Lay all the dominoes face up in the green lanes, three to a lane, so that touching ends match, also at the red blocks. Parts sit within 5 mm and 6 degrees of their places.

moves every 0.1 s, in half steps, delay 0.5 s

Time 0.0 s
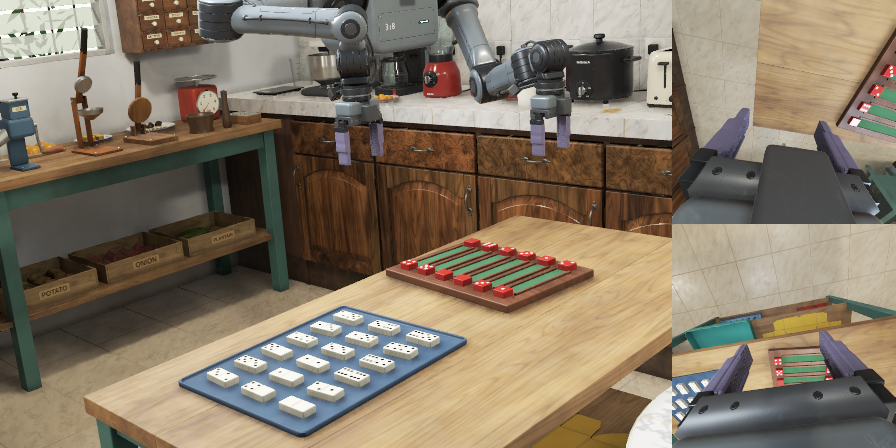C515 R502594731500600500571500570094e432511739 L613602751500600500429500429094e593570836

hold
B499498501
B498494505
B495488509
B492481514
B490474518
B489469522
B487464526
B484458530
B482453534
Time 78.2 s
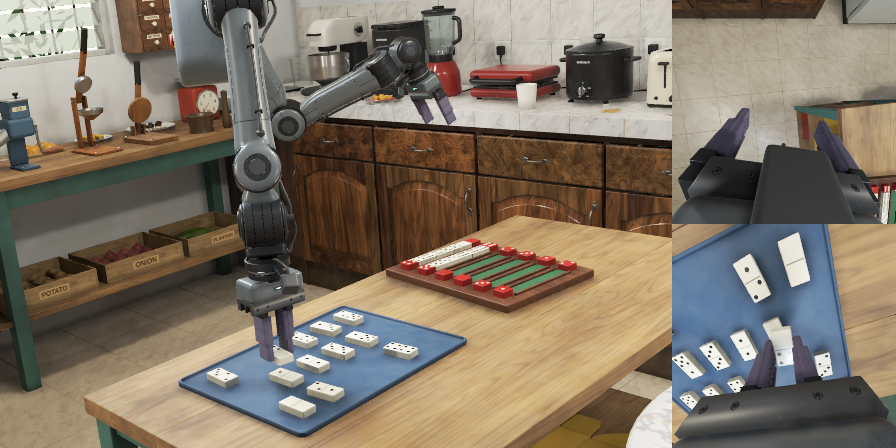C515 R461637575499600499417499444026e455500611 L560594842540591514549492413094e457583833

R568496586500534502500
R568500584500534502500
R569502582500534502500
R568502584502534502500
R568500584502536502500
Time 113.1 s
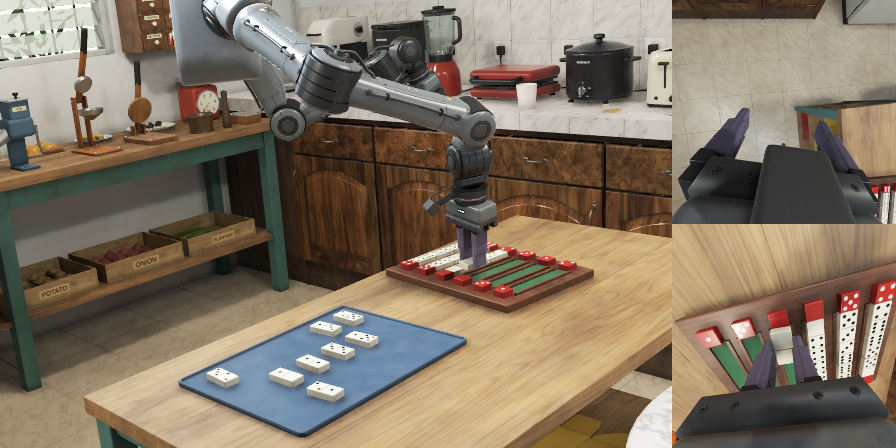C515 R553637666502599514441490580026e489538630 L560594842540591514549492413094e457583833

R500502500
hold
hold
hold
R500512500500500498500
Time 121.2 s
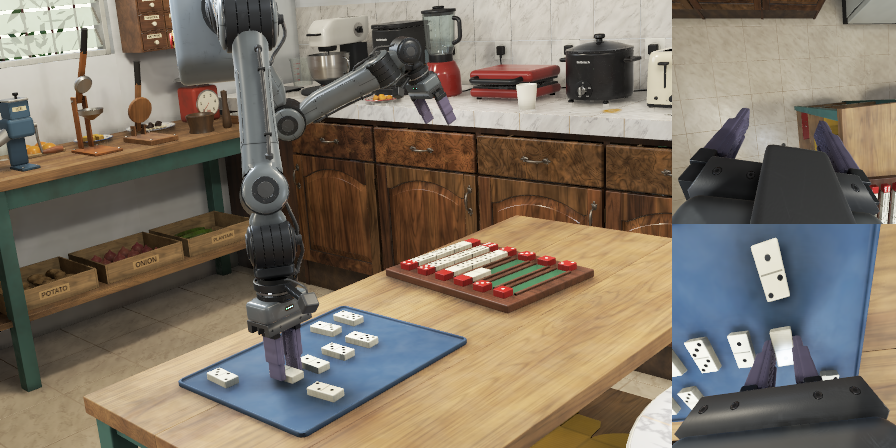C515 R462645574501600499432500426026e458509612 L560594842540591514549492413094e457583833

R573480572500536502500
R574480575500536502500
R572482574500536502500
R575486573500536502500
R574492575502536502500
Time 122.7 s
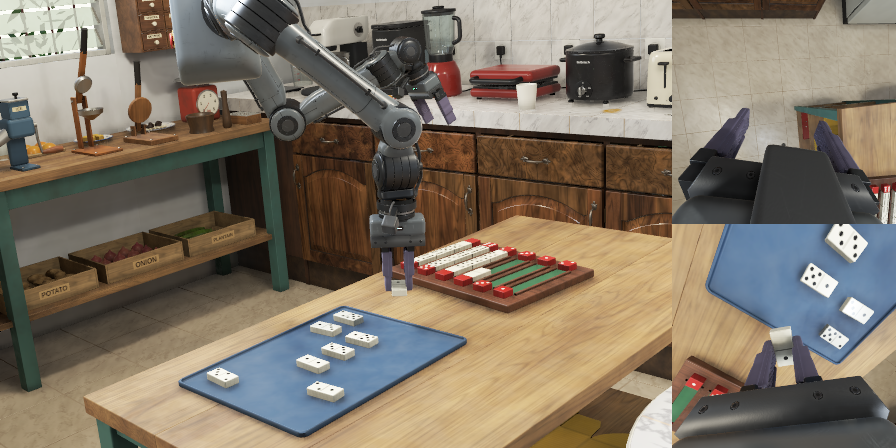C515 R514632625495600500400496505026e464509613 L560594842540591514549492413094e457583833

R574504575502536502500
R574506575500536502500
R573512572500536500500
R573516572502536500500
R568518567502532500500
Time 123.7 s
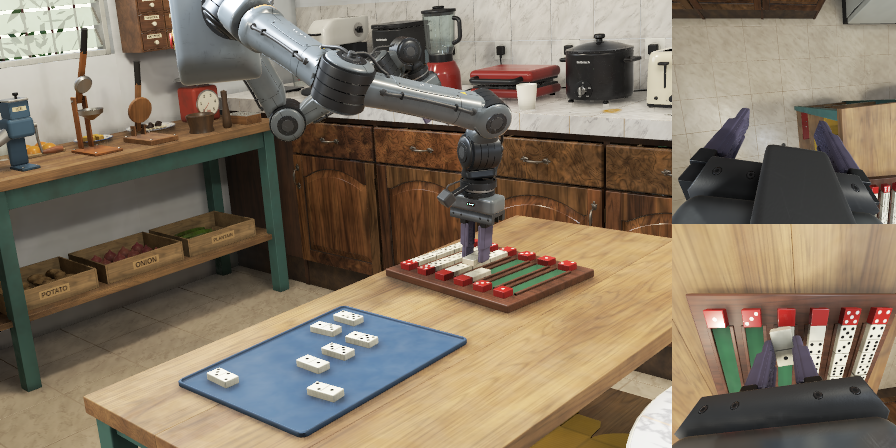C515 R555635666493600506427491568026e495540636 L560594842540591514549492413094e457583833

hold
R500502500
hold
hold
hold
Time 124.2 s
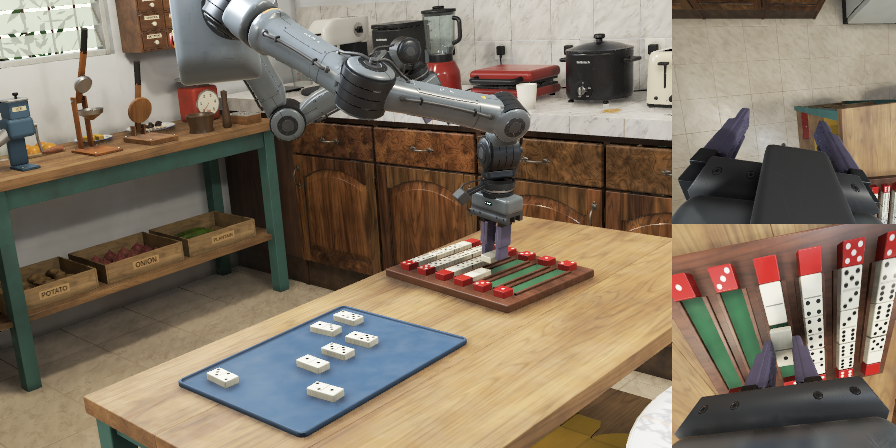C515 R565638676494600507439490578026e504544648 L560594842540591514549492413094e457583833

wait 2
R500514498
R500526498502498500500
R498526500
R498518498500500500500
R501508496
R503502495498500500500
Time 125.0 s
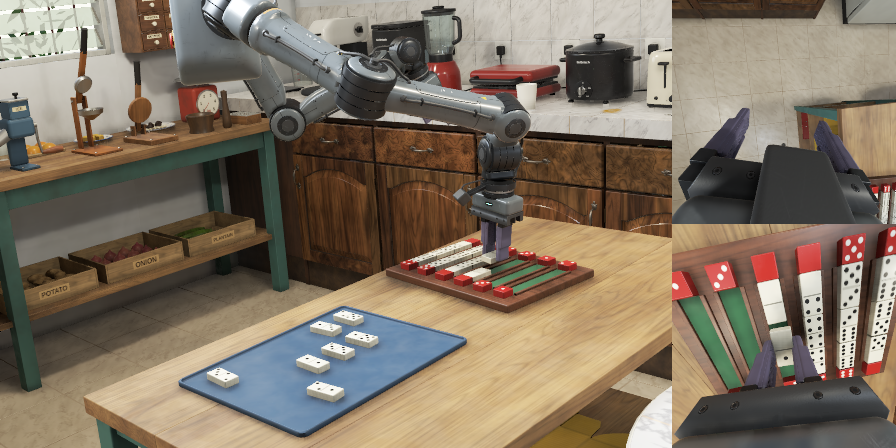C515 R565639676494600507439490579026e505545649 L560594842540591514549492413094e457583833

R501504496491500494500
R498506498484500488500
R496502497488500491500
hold
R498500498500500500500
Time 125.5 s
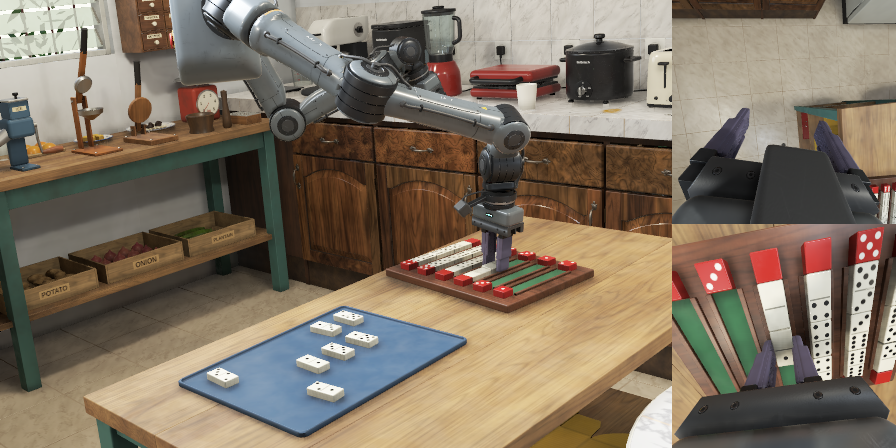C515 R565644675494599508439490578026e505546651 L560594842540591514549492413094e457583833

hold
R498502498500500500510
R498502498500500500508
hold
hold
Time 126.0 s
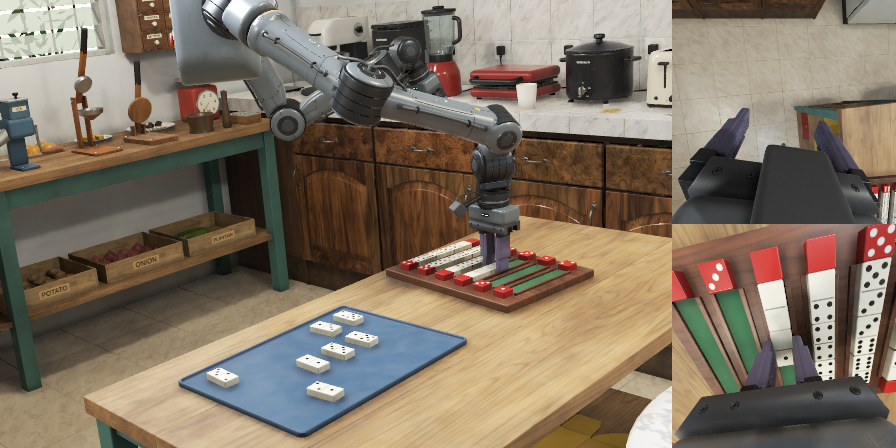C515 R565645675500600500438500579026e503547649 L560594842540591514549492413094e457583833

hold
R500500500
R502496502500500500510
R500480500
R498464500
R488460491500506500500
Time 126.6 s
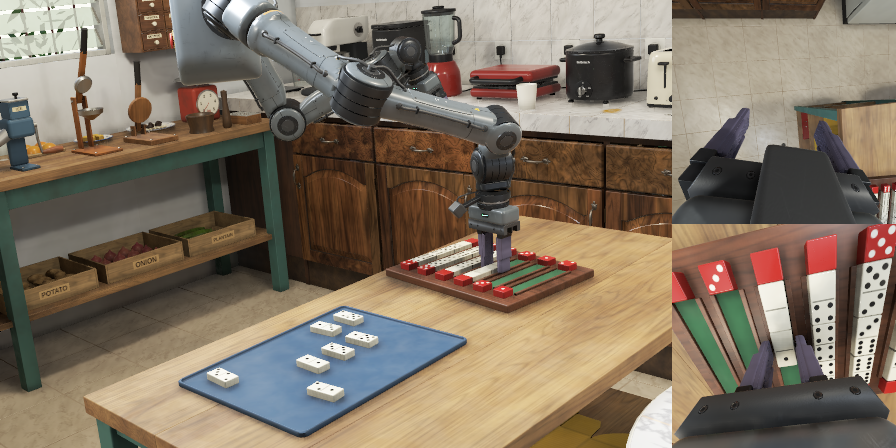C515 R564645675500600500438500579034e503547648 L560594842540591514549492413094e457583833

R475468484500512500500
R455484472500520500500
R438494463500528500500
R426500454500532500500
R420500451500536500500e439472440
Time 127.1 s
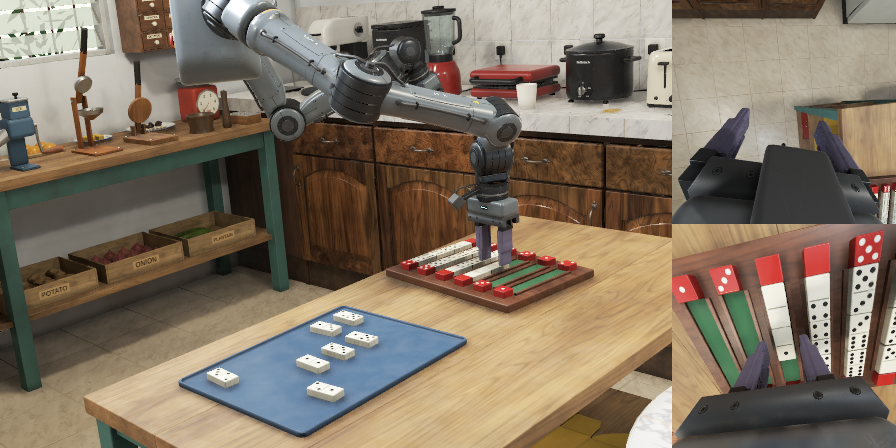C515 R564639675500600500439500579044e502545647 L560594842540591514549492413094e457583833

R418500450502538500500e438462442
R419500448502536500500e440456447
R417502448500536500500
R416500450500536500500
R419500448500536500500
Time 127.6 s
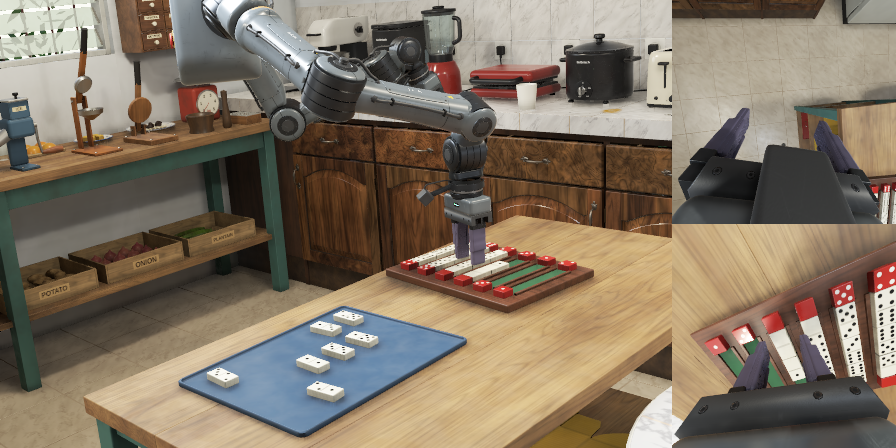C515 R548636665500600500460501592044e491542633 L560594842540591514549492413094e457583833

R419500448502538500500
R418500450502538500500
R419500448500536500500
R417504448500536500500
R417508448500538500500
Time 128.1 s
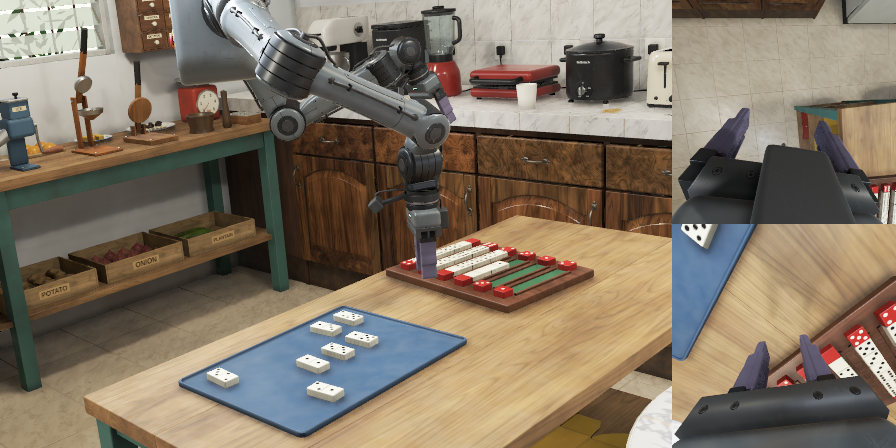C515 R525636651500600499495501600044e474529619 L560594842540591514549492413094e457583833

R419514448500538500500
R420518451500536500500
R426518454500532500500
R435516460500528500500
R449514469500522500500
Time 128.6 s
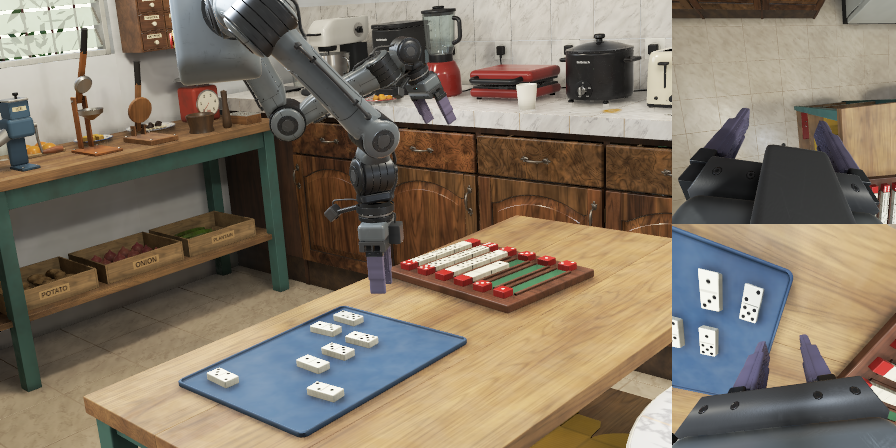C515 R500637635500600499534501594044e463506612 L560594842540591514549492413094e457583833

R464510476500516500500
R478506487500510500500
R491504494
hold
R500502500
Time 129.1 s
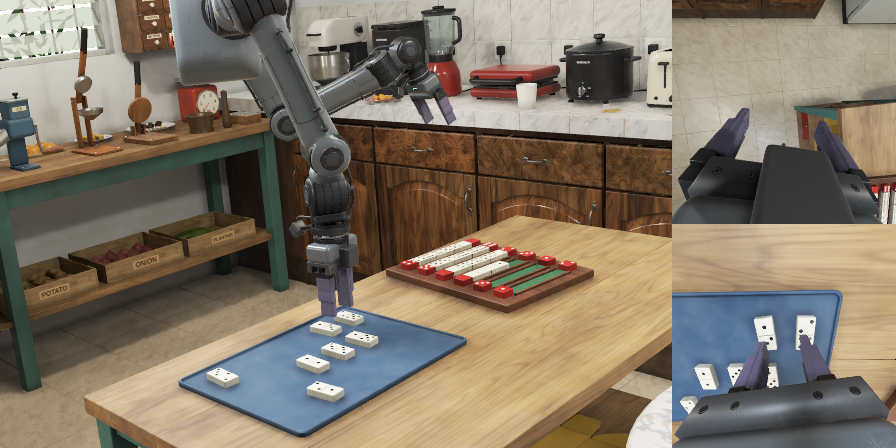C515 R481642623500600499560501580044e461500612 L560594842540591514549492413094e457583833

hold
hold
hold
R496514499502500500500
R494524501
R496524501
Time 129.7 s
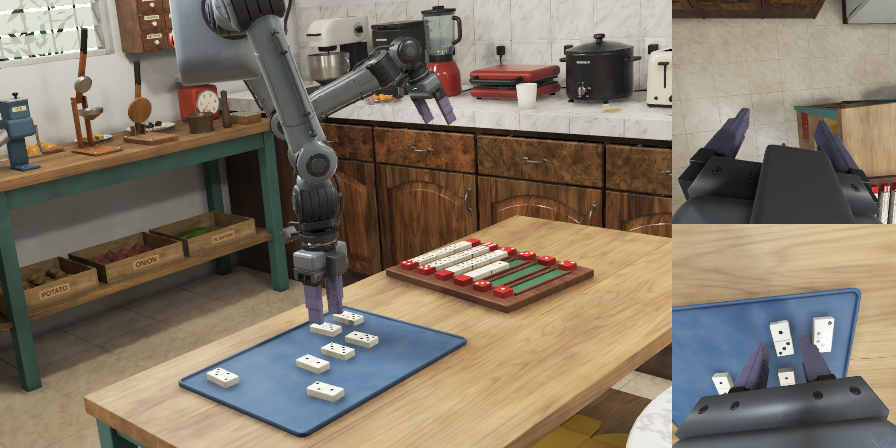C515 R478643621500600499563500577044e461500612 L560594842540591514549492413094e457583833

R500518500500500500460
R500512498500500500460
R500506500500500500460
hold
hold
R500498500500500500467
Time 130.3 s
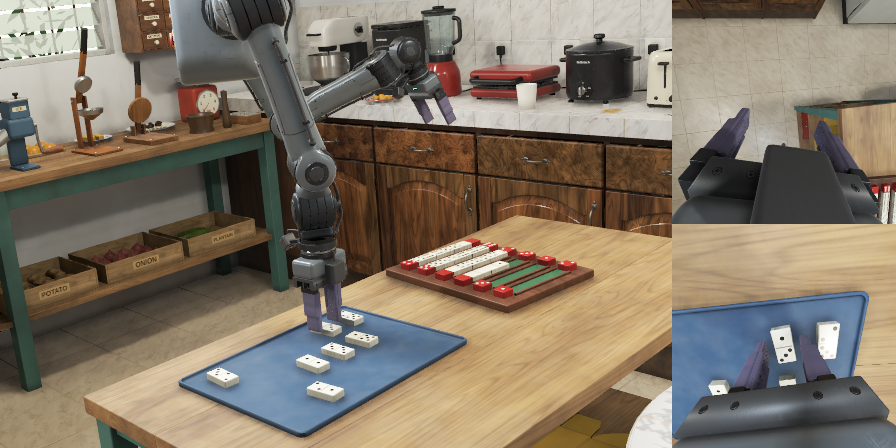C515 R478647621500600500563500577044e461503612 L560594842540591514549492413094e457583833

hold
hold
hold
hold
hold
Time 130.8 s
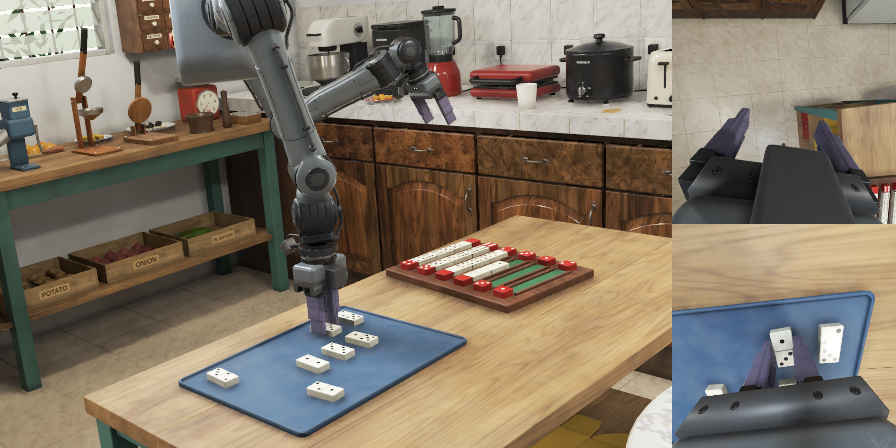C515 R478648621500600500563500577027e461505612 L560594842540591514549492413094e457583833

hold
R500482500
R502462500500498500500
R515460507500494500500
R527466518500490500500
R545474530500482498500
R561478539502476498500
R574480548502470500500
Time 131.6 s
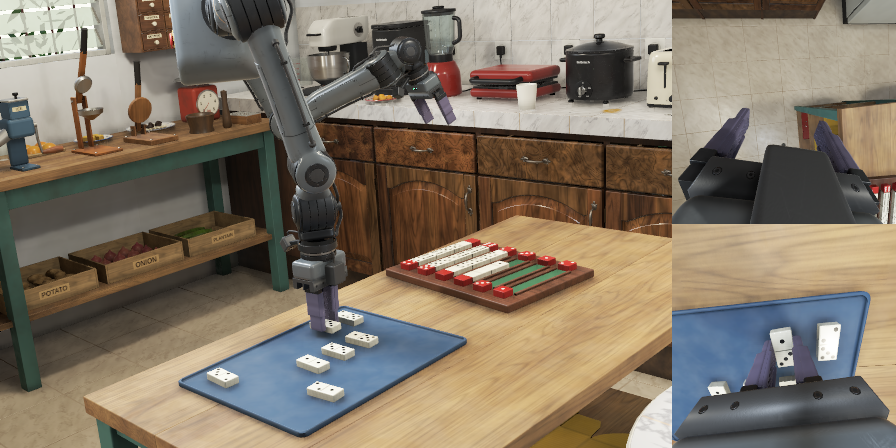C515 R478645621500600500563500578026e461503612 L560594842540591514549492413094e457583833

R583480554502468500500
R585480554502468498500
R585482552502468498500
R585486554502466500500
R584492556502466500500
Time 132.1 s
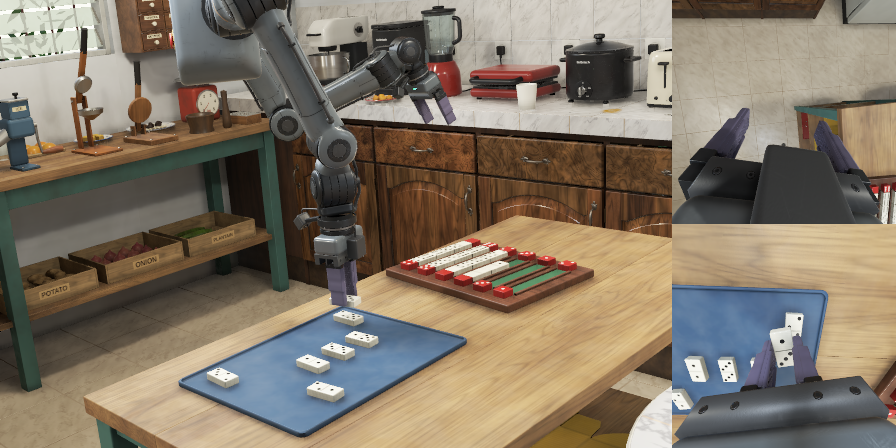C515 R489637629501600501550499587026e462498612 L560594842540591514549492413094e457583833

R585498554502468498500
R585500552502468498500
R583500554502466500500e552574535
R585500554502466500500
R587500555502468500500
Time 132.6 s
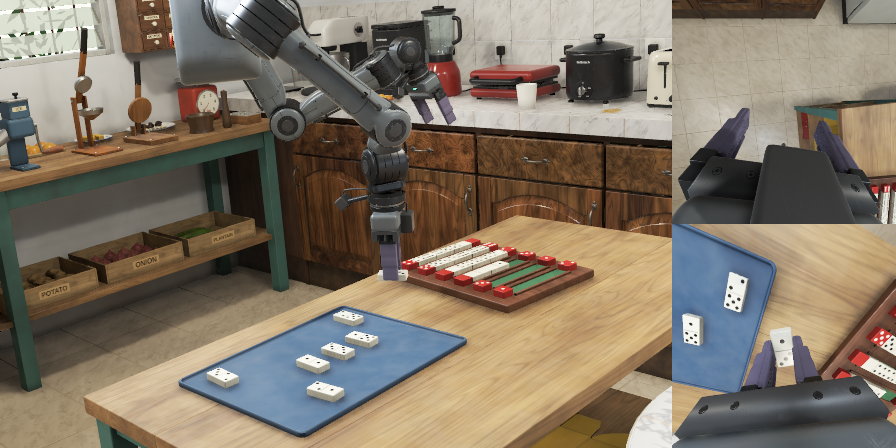C515 R513633644500600504519496598026e465511613 L560594842540591514549492413094e457583833

R583500554502468500500
R583504554502466500500
R585508554502466500500e578526567
R585512554502468500500e583512572
R585514552502468500500e579508580
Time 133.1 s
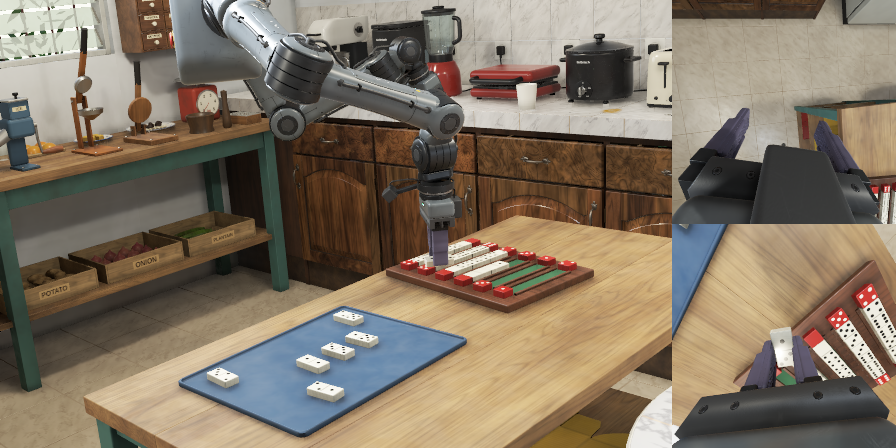C515 R537632659499600506487494599026e477532621 L560594842540591514549492413094e457583833

R576516548502470500500
R567516543500474500500
R551514531500480500500
R534510521500486500500
R520508510
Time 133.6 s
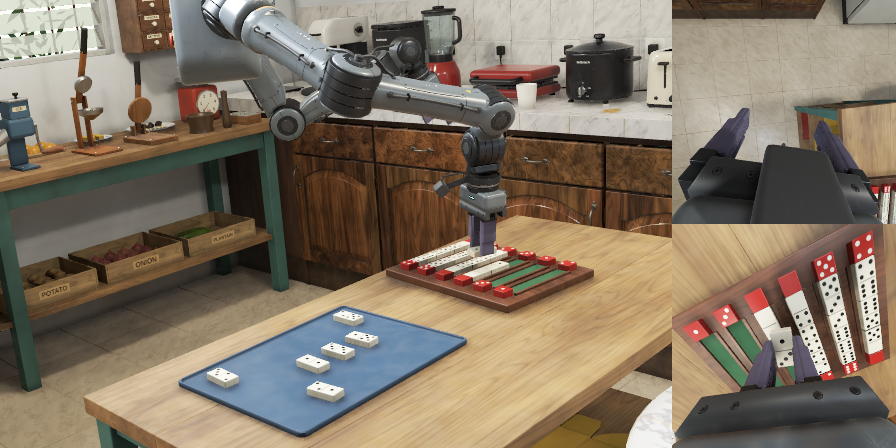C515 R560634674495600508457491590026e498542639 L560594842540591514549492413094e457583833

R511504504500498498500
R504502501500498498500
hold
hold
hold
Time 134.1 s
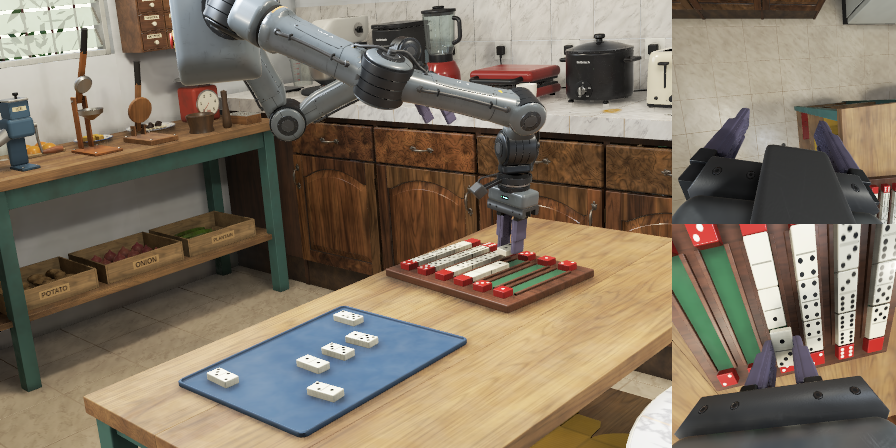C515 R574638684493599508440489579026e514542660 L560594842540591514549492413094e457583833

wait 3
R498516500500500502500
R498528500500498502500
R500526500
R502516498
R503508496
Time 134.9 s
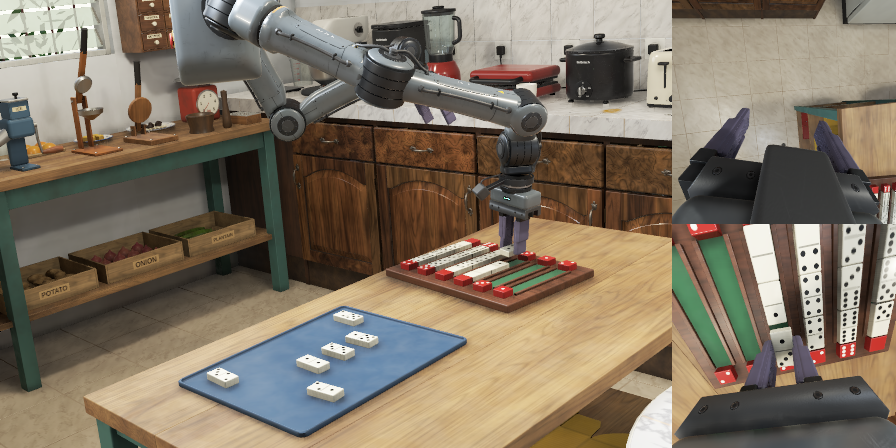C515 R575639684494599508439490579026e514542662 L560594842540591514549492413094e457583833

R503504495498500500500
R503504496491500494500
R500504500484500487500
R498504500488500489500
hold
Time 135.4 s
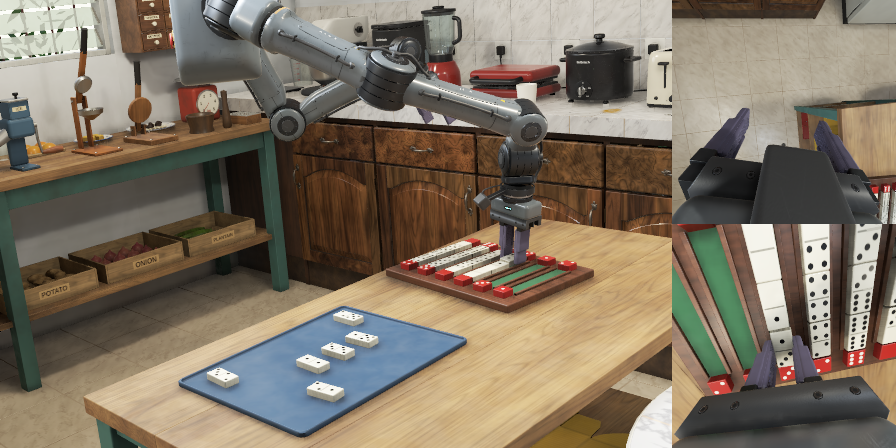C515 R575644684493599508438489578026e515544666 L560594842540591514549492413094e457583833

hold
hold
R500502500500500500510
R500502500500500500508
hold
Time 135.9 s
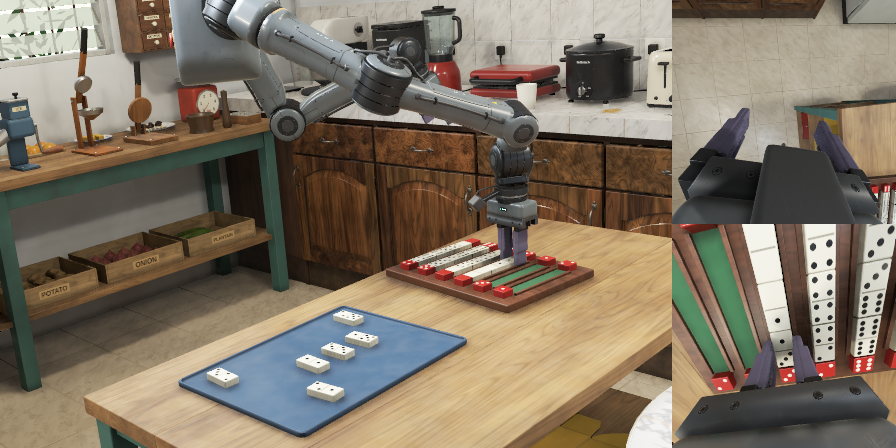C515 R575645683499600500438500579026e513545662 L560594842540591514549492413094e457583833

hold
R500496500500500500510
R500480500
R498464498
R490462490500494500500
R476468479500488502500
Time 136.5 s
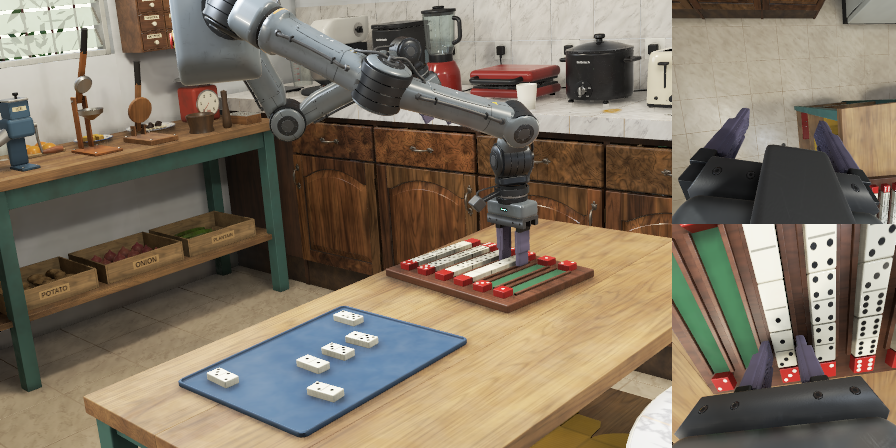C515 R575645683499600500438500579034e513545662 L560594842540591514549492413094e457583833

R457482460500482502500
R446494446500476502500
R432502435498470502500
R428500432498466502500
R425500429500464502500
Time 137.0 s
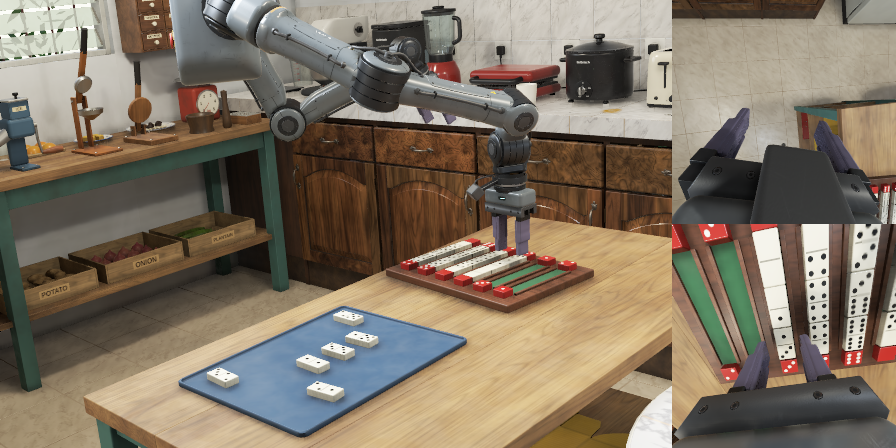C515 R574638682499600500436500577044e512543658 L560594842540591514549492413094e457583833

R427500428500466502500
R425500427498466502500
R425500429498466502500
R427500430498466500500
R427500430498466500500
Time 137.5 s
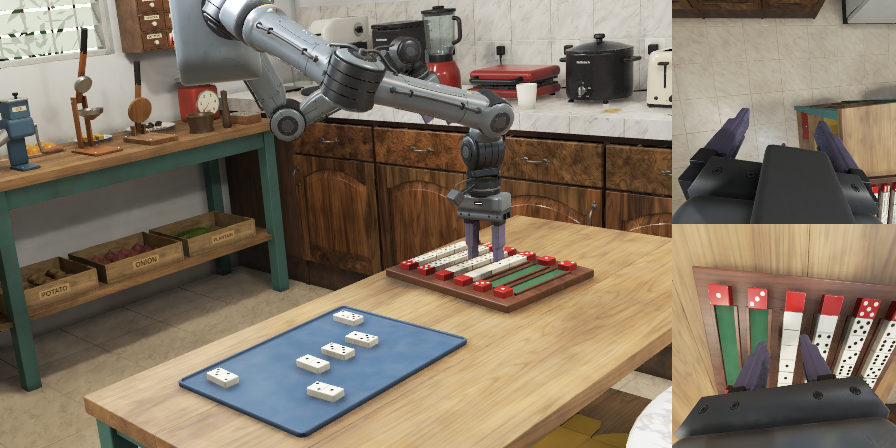C515 R557636666498600498418500557044e499539639 L560594842540591514549492413094e457583833

R425500429498466502500
R425500427498466502500
R427500428500464500500
R425500427500464500500
R425500429498466500500
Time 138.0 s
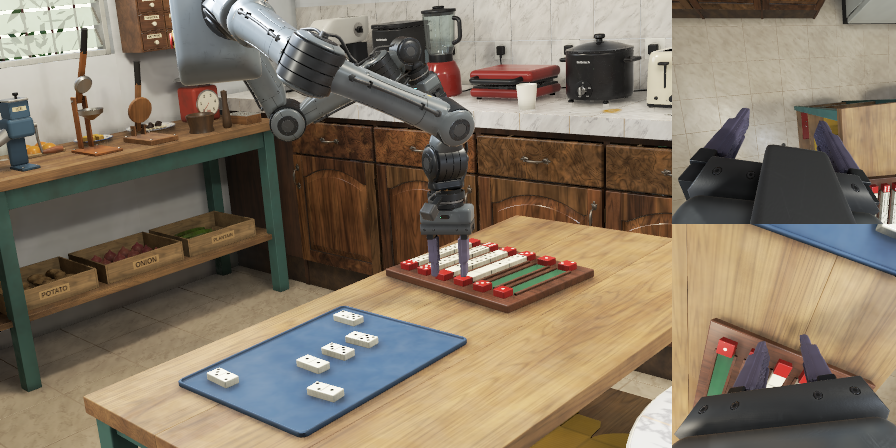C515 R536636646499600495404500526044e482529623 L560594842540591514549492413094e457583833

R427500430498466500500
R427500430498466500500
R427500428498466500500
R425502427498466500500
R425506427498466500500e478472497
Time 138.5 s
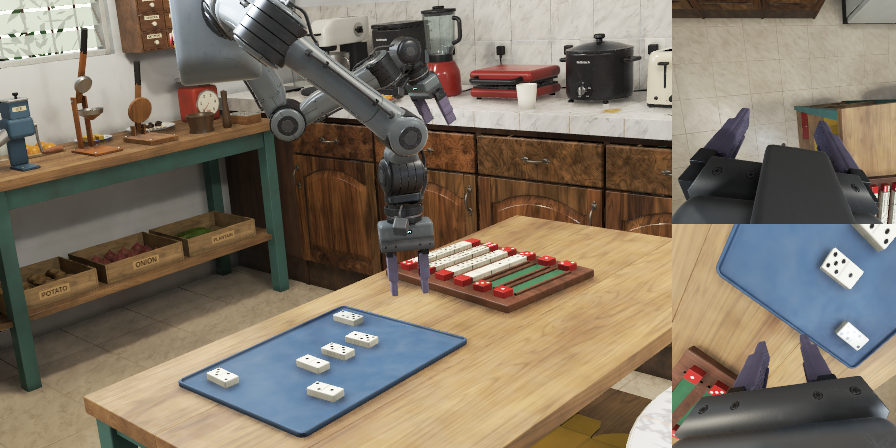C515 R515636625500600493400500493044e467514614 L560594842540591514549492413094e457583833

R425512429498464498500
R428516432498466498500
R432518435498470500500
R442516443498472500500
R454512458498478500500
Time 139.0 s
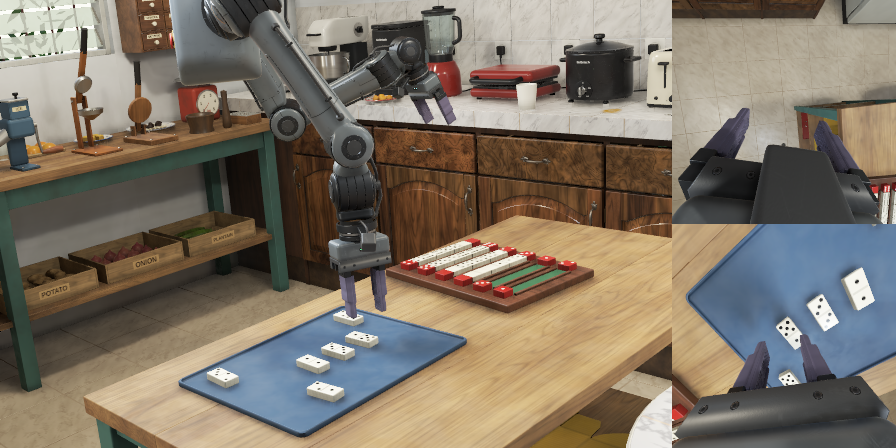C515 R494637605503600492408500461044e459501612 L560594842540591514549492413094e457583833

R468510469498486500500
R483508482500492498500
R493504492500496498500
R496502497
hold
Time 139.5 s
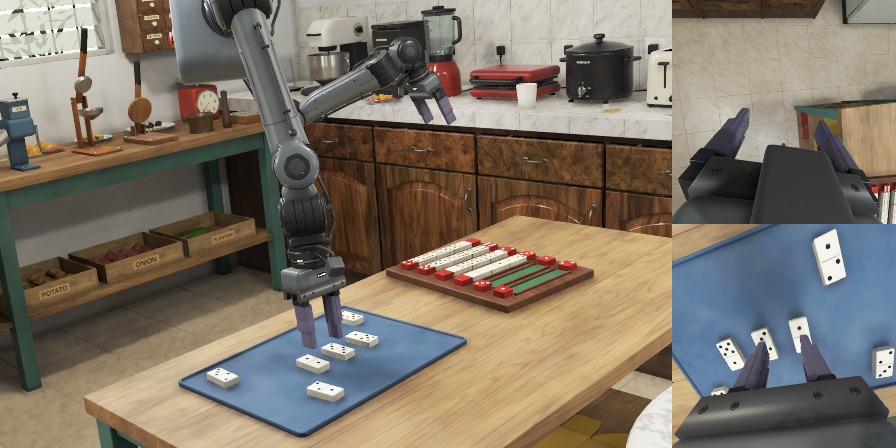C515 R476641588506599492424500435044e456499611 L560594842540591514549492413094e457582832

hold
R500500500
hold
hold
R500512500500498502500
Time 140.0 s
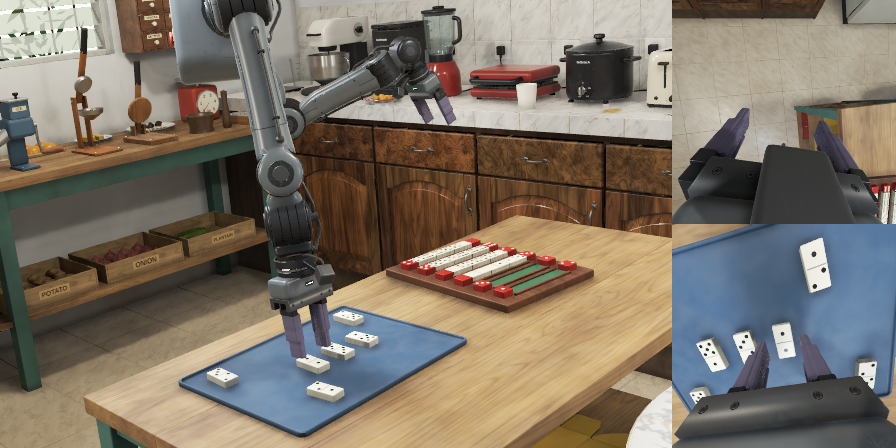C515 R473642584508599492428500431044e457501611 L560594842540591514549492413094e457582833

R500524500
R502526502
R500520502500500500460
R500510500500500500460
R500504500500500500460
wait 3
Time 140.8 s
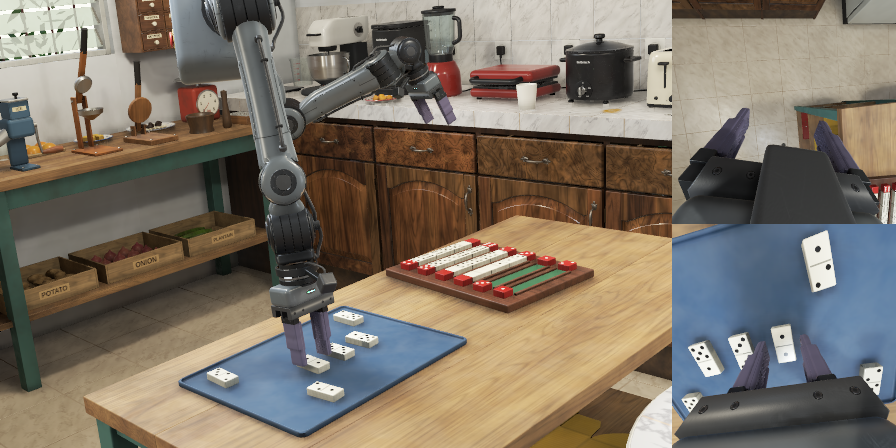C515 R473646585507599492428500430044e458504611 L560594842540591514549492413094e457582833

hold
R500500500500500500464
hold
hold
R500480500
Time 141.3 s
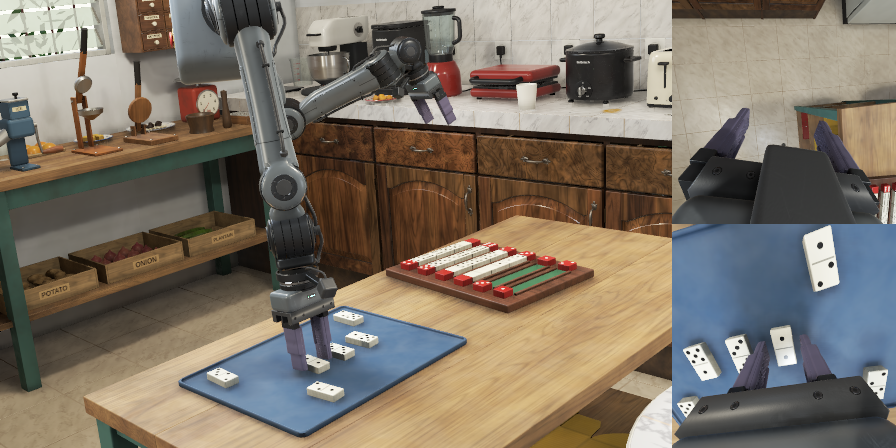C515 R473648585507599492428500430043e458506612 L560594842540591514549492413094e457582833

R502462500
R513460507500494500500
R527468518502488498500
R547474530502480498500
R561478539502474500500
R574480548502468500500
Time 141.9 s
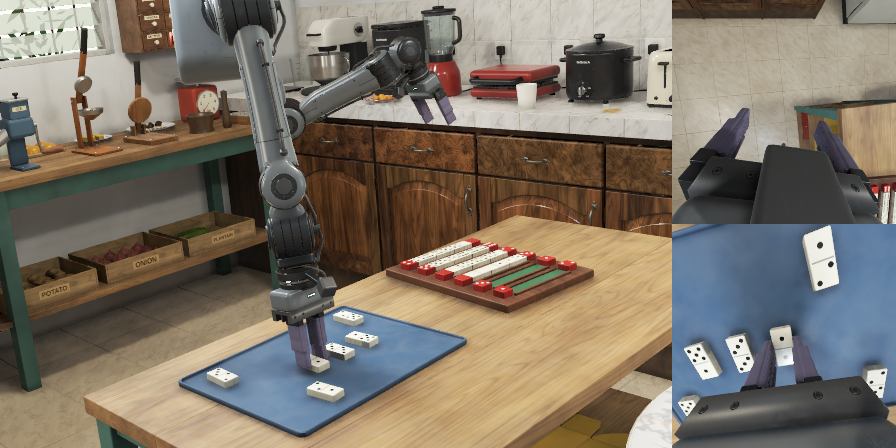C515 R473646585507599492428499430026e458504611 L560594842540591514549492413094e457582833

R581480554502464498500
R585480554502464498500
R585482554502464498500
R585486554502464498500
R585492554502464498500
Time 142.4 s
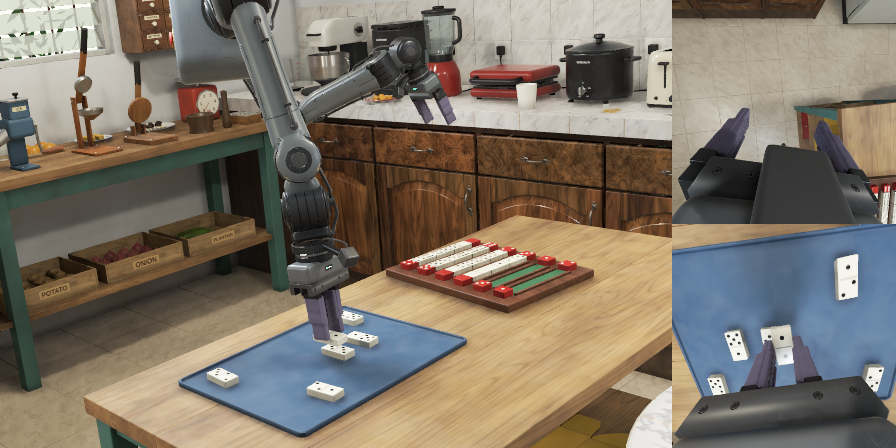C515 R482637591509599494439501421026e456497612 L560594842540591514549492413094e457582833

R585496552502464500500
R583500554504464501500
R585500554504464501500
R583500554502466500500
R585500554502466500500
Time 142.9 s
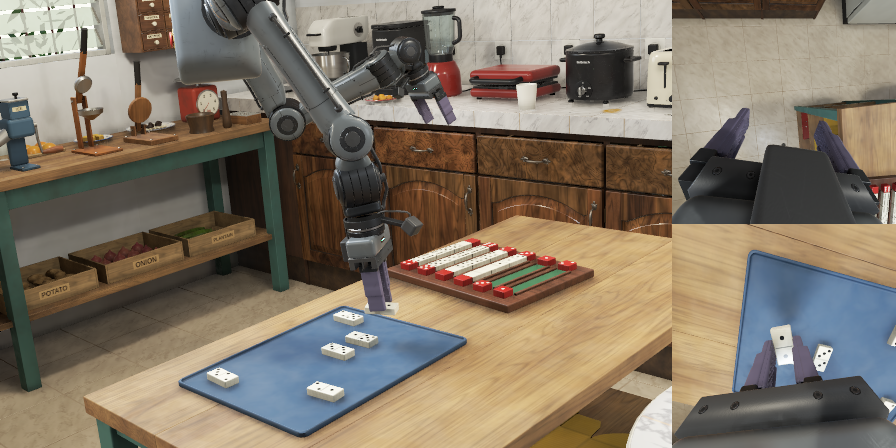C515 R508632607511599500473503404026e460500612 L560594842540591514549492413094e457582833

R585500554502464500500
R585504552502464500500
R585508554502464500500e567558541
R585512554502464500500e578550549
R583516552502464500500
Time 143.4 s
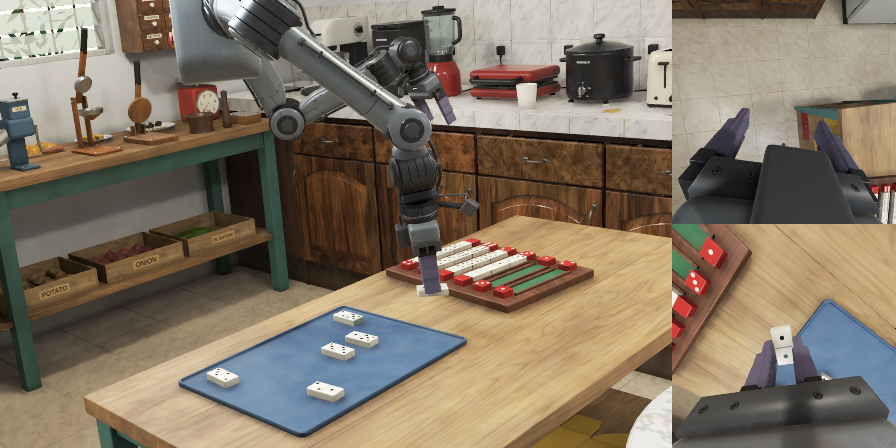C515 R529632621510599506504506400026e467513614 L560594842540591514549492413094e457582833

R576518548502468500500
R567516543502472500500
R551512531500478500500
R536508522500484500500
R520506512500490500500
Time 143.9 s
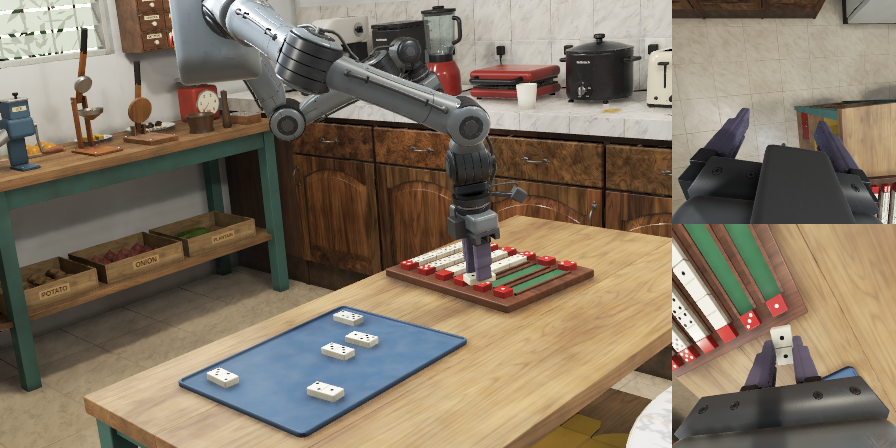C515 R552634636506599512538509408026e484529624 L560594842540591514549492413094e457583833

R511504506
hold
R500502500
hold
hold
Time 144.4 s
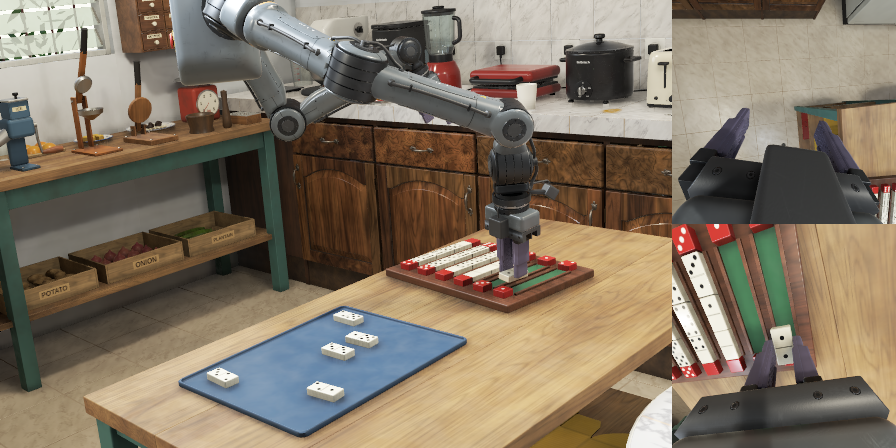C515 R569637647502599514560511421026e503537641 L560594842540591514549492413094e457583833

hold
hold
hold
R500512500500498500500
R502522500
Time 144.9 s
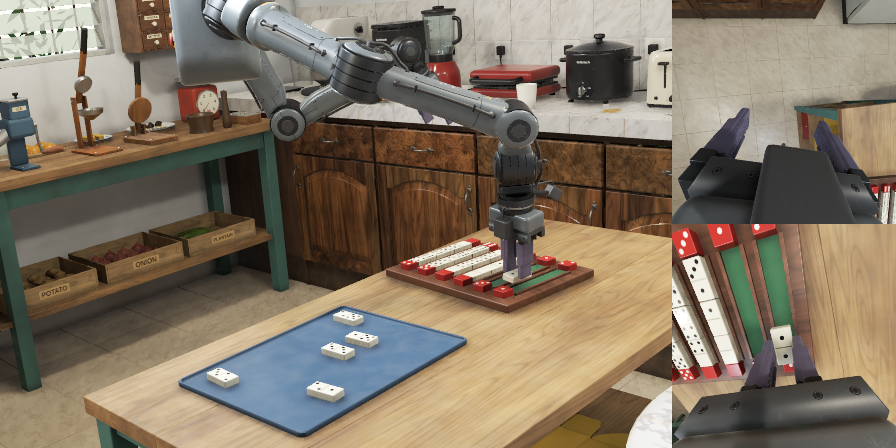C515 R570638647502599514561510421026e503537642 L560594842540591514549492413094e457583833

R500522500
R498516498
R499510496
R501504494498500498500
R501504496491500492500
R498506500484500488500
R498504500488500491500
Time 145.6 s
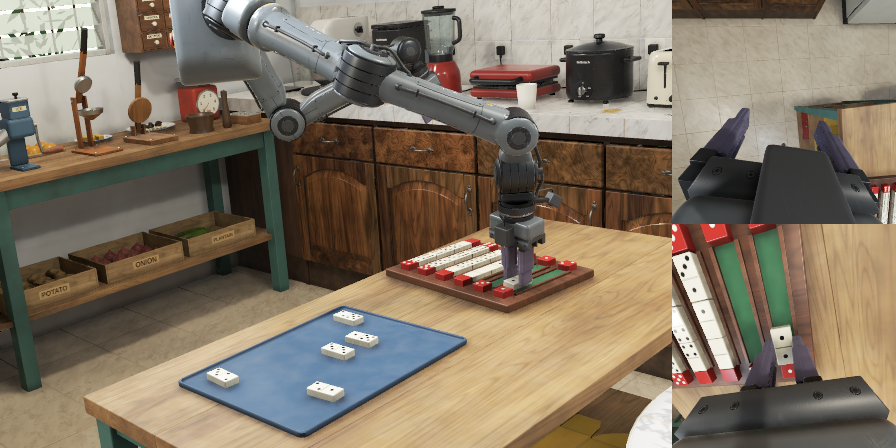C515 R570642647501599514561510422026e505538644 L560594842540591514549492413094e457583833

hold
R498502500
hold
R498502500500500500510
R498502500500500500508
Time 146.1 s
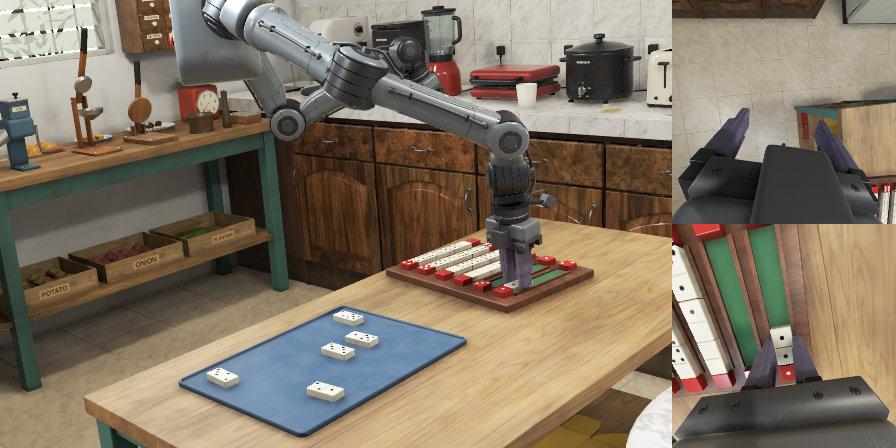C515 R570643647508599507562500421026e501539640 L560594842540591514549492413094e457583833

hold
hold
R500496500500500502508
R502480500
R500464500
R489460494500506498500
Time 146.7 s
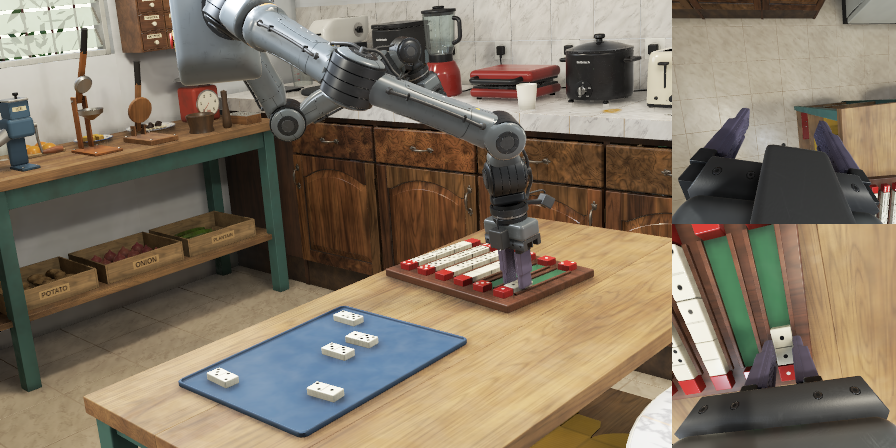C515 R570643646509599506562500421026e499539639 L560594842540591514549492413094e457583833

R478468487502512498500
R463484480502518498500
R452494476502524498500
R441500469503530496500
R438500467503534495500
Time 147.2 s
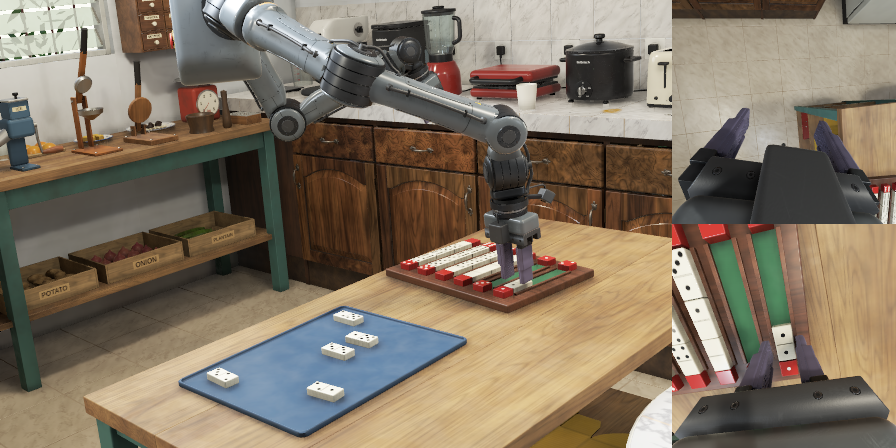C515 R570639647508599506562500421034e499537637 L560594842540591514549492413094e457583833

R434500466503534496500
R434500466501534496500
R436500466501534494500
R434502464501534494500
R434500464501534496500
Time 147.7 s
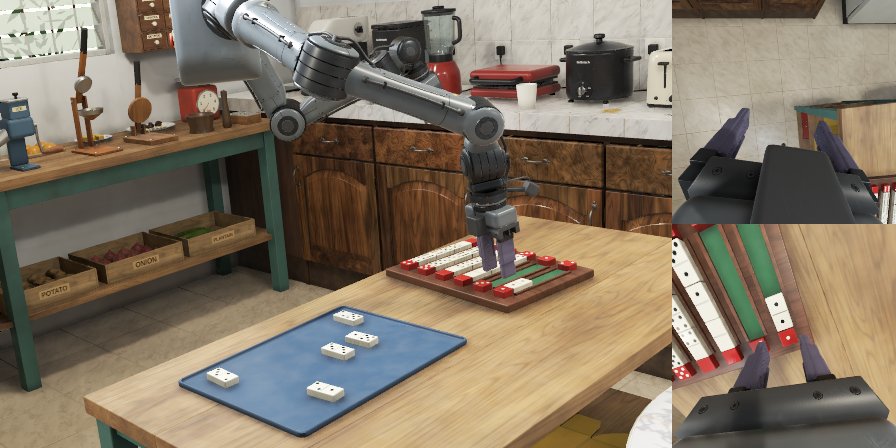C515 R559635641512599506545500411044e486531626 L560594842540591514549492413094e457583833

R434500466501534496500
R436500464501534494500
R434502464501534494500
R434502466499534496500
R436504466499534496500
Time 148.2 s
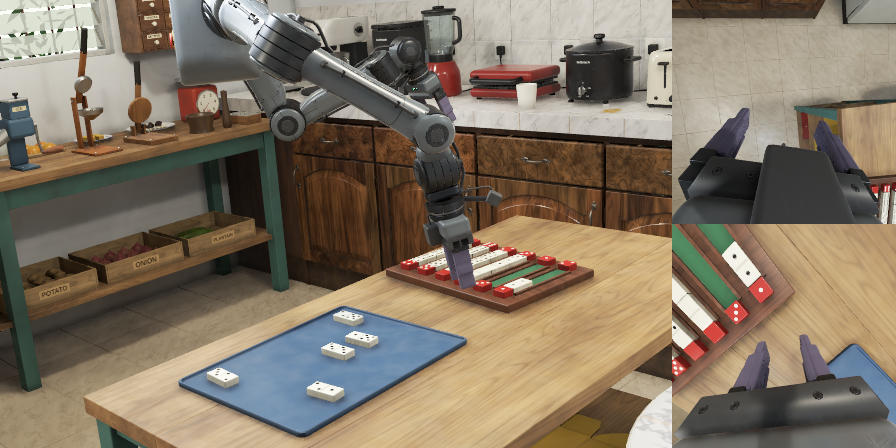C515 R541635631518598502513500401044e471520616 L560594842540591514549492413094e457583833

R436510464499534496500
R434514464499534496500
R434516466499534496500
R436516466497534495500
R441516469497530495500
